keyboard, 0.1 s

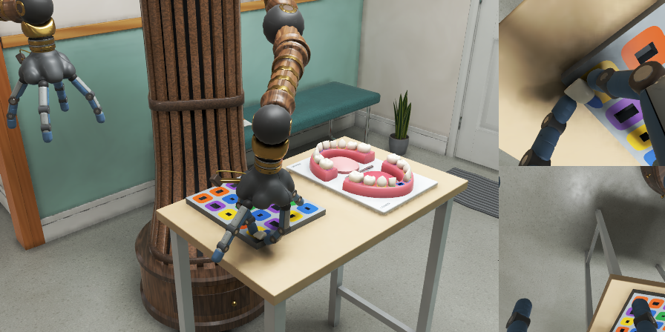R -503 457 1247, 0 100 0, 99 0 13, 195, tips 0 -110 179, 109 0 179, 0 109 179, -109 0 179. L 16 657 1010, -8 99 11, -75 -13 65, 24, tips 0 22 178, 146 0 157, 0 -22 179, -146 0 157. Base. Camera 689, -1 43 90, 100 2 0

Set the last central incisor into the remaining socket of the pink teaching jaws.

R> a1 L> a1 x1
